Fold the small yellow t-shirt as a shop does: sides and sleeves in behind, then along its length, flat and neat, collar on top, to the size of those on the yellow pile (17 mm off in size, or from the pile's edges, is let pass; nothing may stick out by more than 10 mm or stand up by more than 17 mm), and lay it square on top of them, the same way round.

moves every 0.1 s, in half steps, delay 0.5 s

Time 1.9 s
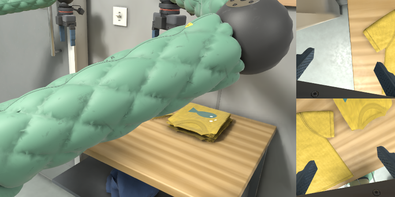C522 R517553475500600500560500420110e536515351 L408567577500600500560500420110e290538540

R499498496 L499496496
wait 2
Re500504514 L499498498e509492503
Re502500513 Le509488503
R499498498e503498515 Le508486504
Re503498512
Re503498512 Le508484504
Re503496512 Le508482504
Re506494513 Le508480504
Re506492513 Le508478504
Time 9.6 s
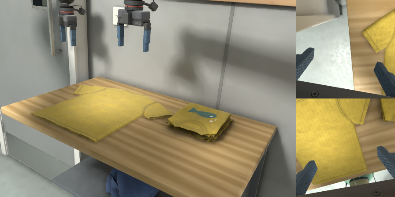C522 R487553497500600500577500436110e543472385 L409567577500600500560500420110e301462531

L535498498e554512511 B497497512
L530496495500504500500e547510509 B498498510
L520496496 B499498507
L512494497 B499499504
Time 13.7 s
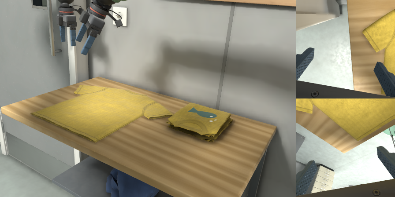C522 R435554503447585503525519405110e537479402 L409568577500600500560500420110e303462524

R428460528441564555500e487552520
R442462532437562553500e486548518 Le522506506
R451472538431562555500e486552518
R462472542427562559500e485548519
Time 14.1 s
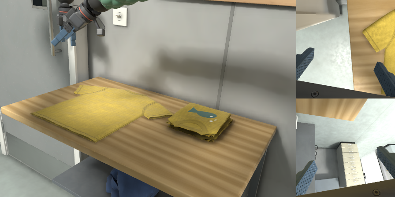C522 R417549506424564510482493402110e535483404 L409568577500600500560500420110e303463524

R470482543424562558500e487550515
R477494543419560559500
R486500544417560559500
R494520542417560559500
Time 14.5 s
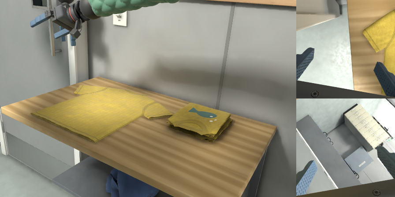C522 R403542513412540525455442432110e533490407 L409568577500600500560500420110e303462524

R501524544418562558500
R506536544417566556500
R509544538419566552500e474534525
R511554527422566550500e472530526
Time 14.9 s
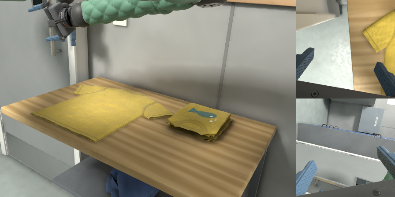C522 R397539523415523547472404496110e530497410 L409567577500600500560500420110e303462524

R513564513423566547500e471526528
R512572499426566544500e469522529
R512576483428566540500e471526525
R510578470430564536500e469522526
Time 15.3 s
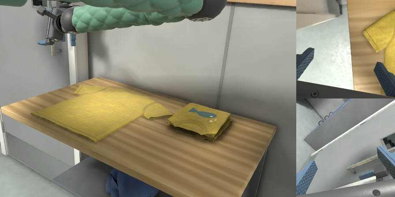C522 R397546532431526568522418553110e527505413 L409567577500600500560500420110e303462524

R508576458432562530500e471520525
R508572448435560524500e473516524
R505566441440558521500e473520521
R504560434444556515500e473524518
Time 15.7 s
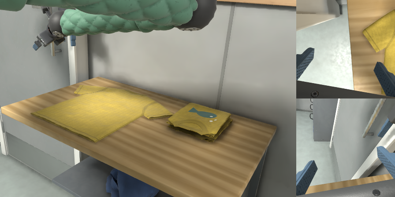C522 R400560535454547575571469563110e522511417 L409567577500600500560500420110e303462524

R504554429447552510500e475524517
R501546426449548506500e475522517
R501536429455544504500e477520515
R499528430458540502500e480518513
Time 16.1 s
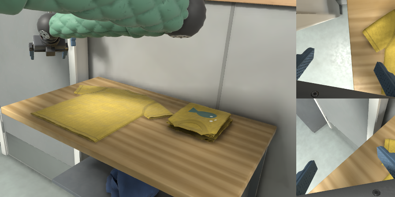C522 R401576526472573563595510530110e518515421 L409568577500600500560500420110e303462524

R499524430462536499500
R498516438468530497500
R499512443471528495500
R498506448474524495500
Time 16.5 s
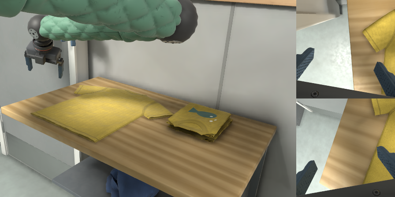C522 R402587512486590540597521488110e514519423 L409567577500600500560500420110e303462525

R500502454476520495500
R501502462482516496500
R501500469486512495500
R500498477489508496500
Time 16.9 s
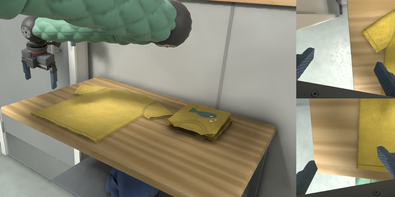C522 R401593499494598518591513460110e511522425 L409567577500600500560500420110e303462524

R499498486
R500498493
R499498496500500500500
hold
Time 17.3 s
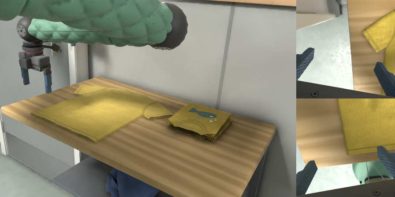C522 R401594491498600504584503446110e510523425 L409567577500600500560500420110e303462525

hold
hold
hold
R501494494
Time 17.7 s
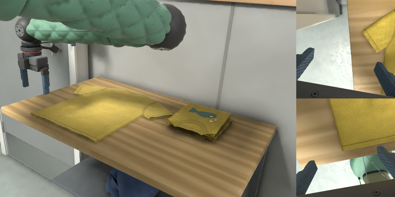C522 R401594488500600500583500444110e509523426 L409567577500600500560500420110e303462524

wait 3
L508508491500496500460e517534509
L516522485500492500460e520550513
L521534481500488500460e528552514
L527538479500484500460e533552513
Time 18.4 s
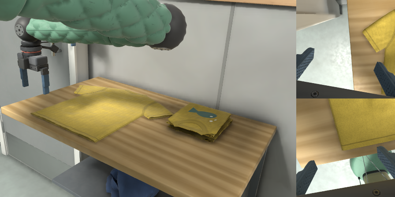C522 R401593488500600500583500444110e510523426 L409567577500600500560500420110e303462525

L530544477502482499460e535558513
L533548474502482499470e540556512
L533548474502482499500e549540511
L535548473500482500500e552532508
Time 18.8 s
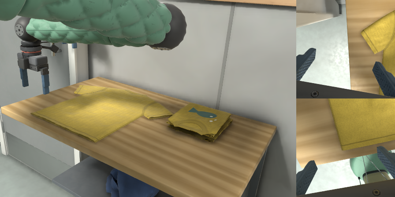C522 R401594488500600500583500444110e510523426 L412572575500600499564500423083e304467526

L532544476500482500500
L529542478500484500500
L524532482502486499500
L518526484502488499500
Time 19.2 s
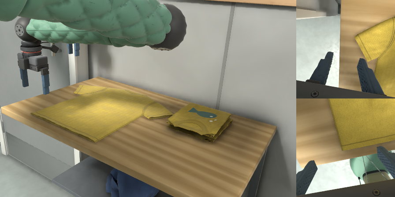C522 R401593488500600500583500444110e510523426 L418582570500600500574500432040e309475527

L511514489
hold
hold
hold
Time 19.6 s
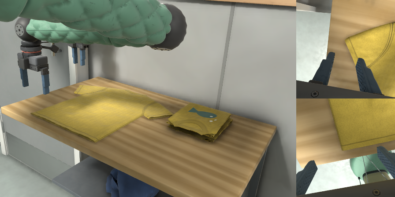C522 R401594488500600500583500444110e510523426 L424591566500600500581500441040e316479528

hold
hold
L499494496
L501492494
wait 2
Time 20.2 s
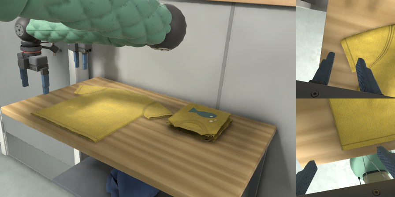C522 R401594488500600500583500444110e510523426 L425594565501600500583500444040e317480529

hold
R500522497500500500460 L499522496
R500548497500500500460 L499546496e531538504
R500558497500500500460 L499558496e535538503
R500550497500500500460 L503550498
R501548494500500500460 L501548494
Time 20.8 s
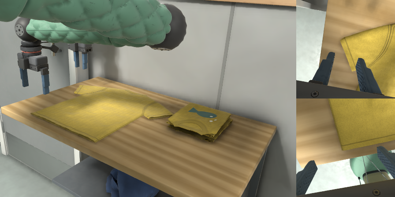C522 R401594488500600500583500444110e510523426 L426593565501600500583500444040e317480529

R500542497502500499473 L499540496
R500536497 L499534496
R500532497 L499532496
R502528496e492518496 L502526496
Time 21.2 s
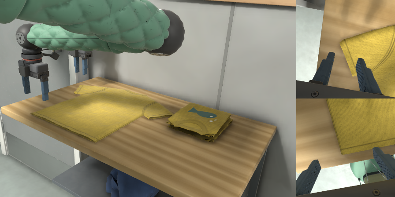C522 R401603488500600500583500444074e508529425 L425603565500600500583500444040e320485529

R500524497e493512498 L500522497
R500518497e493510500 L500516497
R500514497e494512499 L499514496
R500508497e494510499 L500506497
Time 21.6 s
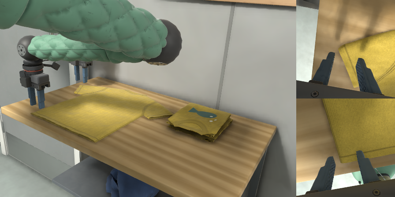C522 R401612488501600500583500444040e507534424 L425612564500600500583500444040e322490529

Re496510498 L500504497
R500510497
R500510497500500503500
hold
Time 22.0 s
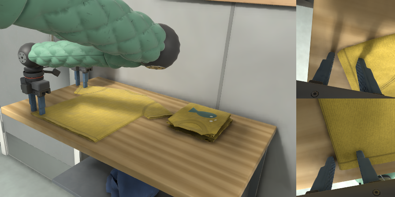C522 R401617488501600500583500444040e506535424 L426617564501600500583500444040e324493529

hold
R500508497496500495500 L500504497496500495500
R500508497493500490500 L500502497491500489500
R500508497492500486500 L498502497489500486500
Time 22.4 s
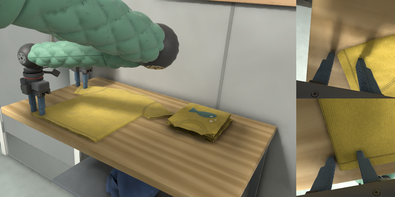C522 R401617488501600500583499444040e506535424 L426617564501600500583499444040e324493529

R500508497491500484500 L498502497489500486500
R502508496
hold
L500506497
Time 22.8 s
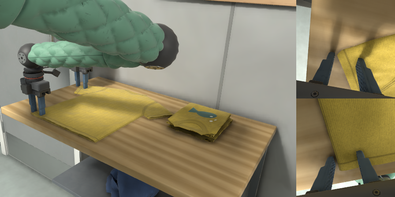C522 R401617488504600497583496444039e504535426 L426617564503600498582496444040e321494529

hold
hold
R502510496501500502500 L500504497502500503500
R502508496505500506500 L499504498506500508500
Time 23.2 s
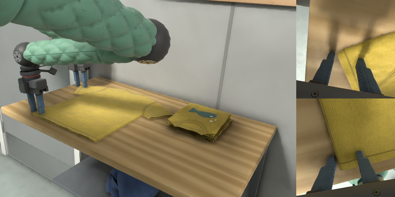C522 R401616488511599493582487444039e501533428 L426616564511599493582487444040e318497529

R502506496506500508500 L500502497507500510500e540496502
R502504496506502508500 L500498497507500510500
R500502497504502505500 L499498498505500506500
R500502497501500502500 L498496497
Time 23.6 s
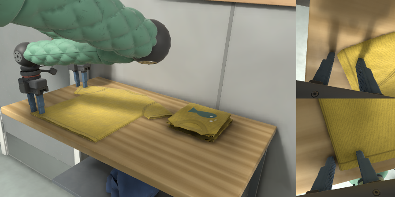C522 R401616488510599493582488444039e501534428 L426616564510599493582487444039e319496529

hold
hold
R505500494500500500497e500498500 L505496494501500502497
R508500491 L508496491
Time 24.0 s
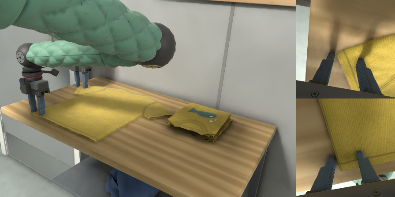C522 R401617488503600498583496444039e505536425 L426617564503600498583496444040e323493529

R513500490 L511496489
R511500489501500502497 L510496490502500499497
R511500489 L510496490
R510500490500500500497 L508496491500500500497
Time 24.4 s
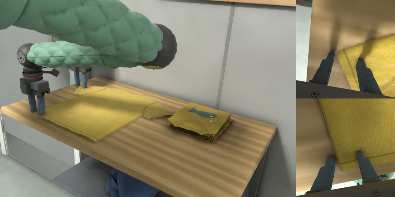C522 R401617488503600498583496444040e505535425 L425617564503600498583496444040e323493529

R507500492 L507498492
R504500495500500500497 L505498496500500500497
hold
R500500497500500500497 L500496497500500500497
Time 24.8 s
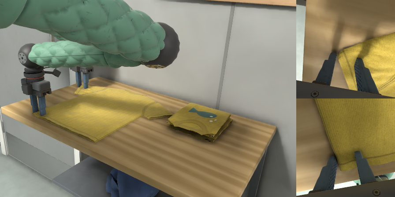C522 R403617487503600498583497444034e507535423 L428617563503600499583497444034e324493529

hold
R500502497500500500497 L500496497500500500497
hold
R500500497501500502497 L499498498500500500497
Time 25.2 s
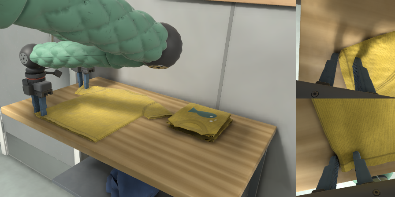C522 R404617486503600498583496444027e508534423 L429617562503600498583497444028e325493529

hold
R499502498500500500497 L500498497500500500497
L500496497
R500502497500500500497 L500496497501500502497
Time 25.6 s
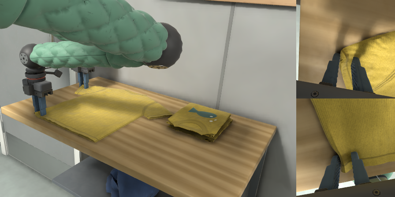C522 R405617486503600498583496444022e508534423 L429617562503600498583496444022e325493529

hold
R500502497501500502497 L500498497500500500497
hold
R500502497500500500497 L499498498502500499497
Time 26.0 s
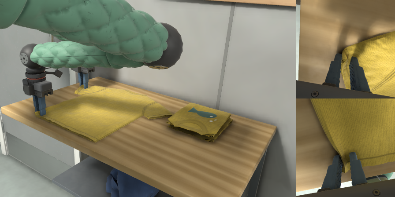C522 R405617486503600498583496444016e507534423 L429617562503600498583496444016e325493529

hold
R498502497500500500497 L499496496500500500497
hold
L500498497
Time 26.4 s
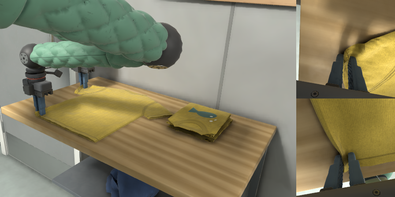C522 R405617486503600498583496444011e508535423 L429617562503600498583496444011e325493529

hold
R500500497 L500496497
R500498497501500502507 L500484497501500502507
R500492497 L502472496
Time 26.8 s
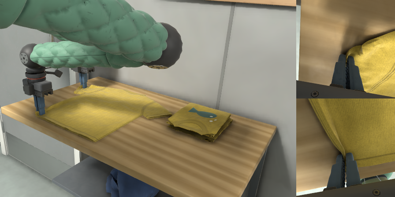C522 R405617486503600497583496444005e507535423 L429617562503600498583496444003e324493529

R501488494 L504462495
R502486496 L507460492500500500507
R504486495 L510456490e513490500
R505486494 L513456487e516490501
R507486492e502500499 L519454485e523488500
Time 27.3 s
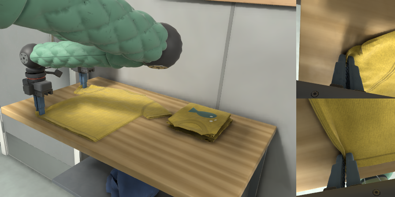C522 R405617486503600498583496444005e508535422 L429615562503600498583497444003e324492529

R507484492501500502500e508494497 L524452482501500502500
R510484490504500505500 L530454477504500505500
R513482490505500506500 L536450472506500508500
R513486487507500510500 L544456466507500512500
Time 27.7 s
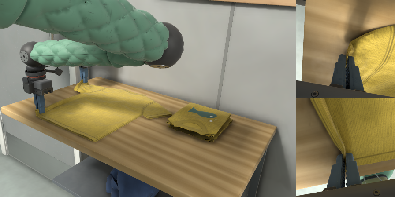C522 R405614486503600498583497444005e509533422 L430608561503600498583497444003e323487529

R515486486508500514500 L550456464508500514500
R519488485512500519500 L555462460511500517500e591478491
R519486485514500522500 L558468458515500519500e607474486
R519488485517500522500 L563474454517500522500
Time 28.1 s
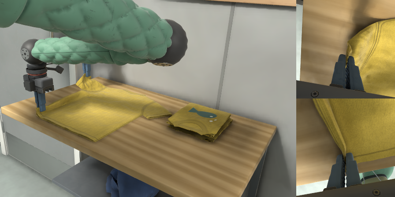C522 R407612484501600499583499444005e513532420 L436599558501600500583499444003e328482529

R518490484517500522500 L565482453517500525500
R519494483517500525500 L565490453518500527500e619526474
R519494485518500527500 L566496452518500527500e621542470
R519498485518500527500 L565506453518500527500e629540461
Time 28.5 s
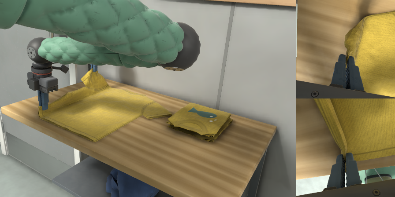C522 R410609482490599506582512444005e521534410 L446591550490599506582511444003e343474527

R519500485518500527500 L562512455518500527500
R518502484517500525500 L557518459518500524500
R516504485515500523500e524522433 L551526461516500521500e607560453
R511504489515500519500 L546532465515502519500e590578456
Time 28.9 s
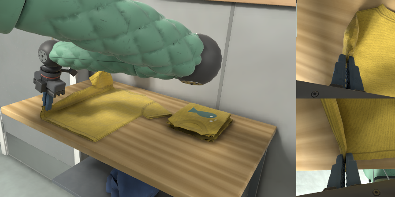C522 R414608479474595518578532447005e530539395 L459588541473595518578532447003e365475522

R508506491513500517500 L538534471511500517500e581578458
R505508494509500516500 L530538477511500514500
R505508494507500512500 L524536482509500511500
R504508495506500508500 L519538483506502508500
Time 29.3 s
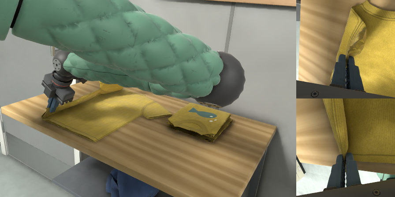C522 R418608476457586529571551452005e537544379 L472592533457586529571552452003e388480514

R502506496504500505500 L513536487504500505500
R500508497502500503500 L508536491502500503500
R499508496 L505534494
R498508497 L502530496
